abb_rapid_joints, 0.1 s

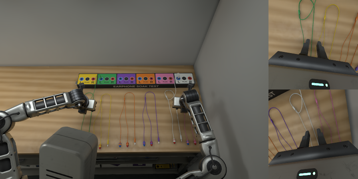R joints 120 63 -114 79 -83 80 18, 526 -432 78, 29 -2 -96, -6 -100 0, 26. L joints 123 20 -114 91 -72 71 60, 496 57 77, 25 -2 -97, -9 -100 0, 26. Torso joints 241. Base. Camera 15 -197 977, 57 2 -82, 4 -100 1
T_ROB_R: MoveAbsJ [120.2,63.1,-113.5,79.5,-82.9,80.3,17.9], vmax, fine, tool0;
T_ROB_R: g_MoveTo 25.7;
T_ROB_L: MoveAbsJ [122.9,19.8,-114.1,91.4,-71.9,71.4,60.0], vmax, fine, tool0;
T_ROB_L: g_MoveTo 25.8;
Set_torso [240.8];
Set_base [0.0,0.0,0.0];

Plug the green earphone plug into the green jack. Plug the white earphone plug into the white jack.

T_ROB_R: MoveAbsJ [121.2,62.8,-115.0,78.3,-78.1,92.6,13.9], vmax, fine, tool0;
T_ROB_L: MoveAbsJ [122.4,19.1,-113.2,91.9,-61.4,78.3,62.1], vmax, fine, tool0;
